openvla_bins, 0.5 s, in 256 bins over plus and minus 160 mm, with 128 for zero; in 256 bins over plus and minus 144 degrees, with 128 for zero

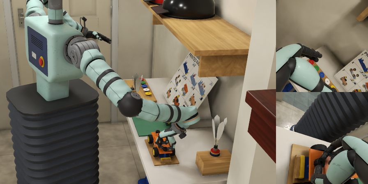R 118 248 1606, 3 92 39, -91 -14 40, 7, tips 14 25 90, 15 52 91, 6 37 55. L -190 -300 2160, 79 48 -37, -44 3 -90, 81, tips 13 10 103, 18 -89 104, 3 -89 105. Base. Camera 1747, 3 -91 -42

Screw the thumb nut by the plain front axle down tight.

129 129 127 126 178 151 0 128 131 127 128 126 127 128 129 127 128 128 128 128 128 128 255 128 128 128 128 128 128 128 128 128 128 128 128
